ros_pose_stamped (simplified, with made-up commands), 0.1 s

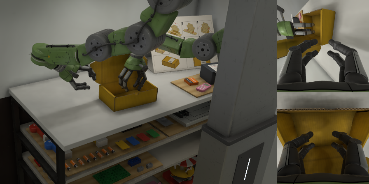R 495 -13 61, 0 13 -99, 8 99 13, 50, tips 18 -33 146, 18 33 146, -18 33 146, -18 -33 146. L 545 185 118, -8 -79 -60, 5 60 -80, 28, tips 19 22 146, 18 -22 146, -18 -22 147, -18 22 146. Base. Camera -706 965 826, 68 -58 -45, -62 -78 8
right_pose: {position: {x: 0.4953, y: -0.0131, z: 0.0614}, orientation: {x: -0.042, y: -0.997, z: -0.064, w: 0.003}}
right_gripper: {position: 0.0496}
right_thumb: {thumb_x: 0.0183, thumb_y: -0.0328, thumb_z: 0.1464}
right_index: {index_x: 0.0184, index_y: 0.0329, index_z: 0.1462}
right_middle: {middle_x: -0.0184, middle_y: 0.0327, middle_z: 0.1464}
right_ring: {ring_x: -0.0184, ring_y: -0.0331, ring_z: 0.1463}
left_pose: {position: {x: 0.5449, y: 0.1846, z: 0.1179}, orientation: {x: -0.041, y: -0.895, z: 0.444, w: 0.026}}
left_gripper: {position: 0.0282}
left_thumb: {thumb_x: 0.0188, thumb_y: 0.0223, thumb_z: 0.1463}
left_index: {index_x: 0.0184, index_y: -0.0219, index_z: 0.1463}
left_middle: {middle_x: -0.0184, middle_y: -0.0219, middle_z: 0.1466}
left_ring: {ring_x: -0.0184, ring_y: 0.0220, ring_z: 0.1464}
base: {forward: 0.0000, left: 0.0000, turn_left: 0.000}

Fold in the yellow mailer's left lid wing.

right_pose: {position: {x: 0.5017, y: -0.0105, z: 0.0454}, orientation: {x: -0.041, y: -0.997, z: -0.062, w: -0.003}}
right_gripper: {position: 0.0495}
right_thumb: {thumb_x: 0.0183, thumb_y: -0.0328, thumb_z: 0.1463}
right_middle: {middle_x: -0.0184, middle_y: 0.0328, middle_z: 0.1464}
right_ring: {ring_x: -0.0184, ring_y: -0.0332, ring_z: 0.1462}
left_pose: {position: {x: 0.5656, y: 0.1899, z: 0.1204}, orientation: {x: -0.038, y: -0.886, z: 0.462, w: 0.024}}
left_gripper: {position: 0.0283}
left_thumb: {thumb_x: 0.0188, thumb_y: 0.0223, thumb_z: 0.1462}
left_index: {index_x: 0.0184, index_y: -0.0220, index_z: 0.1462}
left_middle: {middle_x: -0.0184, middle_y: -0.0212, middle_z: 0.1466}
left_ring: {ring_x: -0.0184, ring_y: 0.0224, ring_z: 0.1463}
base: {forward: 0.0000, left: -0.0001, turn_left: 0.000}
